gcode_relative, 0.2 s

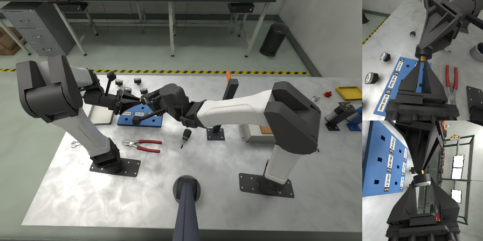R 296 199 153, 67 65 -35, 22 28 94, 39. L 296 230 145, 19 -89 -42, -98 -17 -9, 10. Camera -91 9 632, 54 7 -84, 13 -99 0

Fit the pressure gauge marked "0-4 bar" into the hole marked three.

T1 G91 G1 X0.5 Y0.2 Z0.4 A0.0 B0.0 C0.0 S29.0
T2 G91 G1 X-0.5 Y-0.3 Z0.6 A0.1 B0.1 C0.2 S50.0
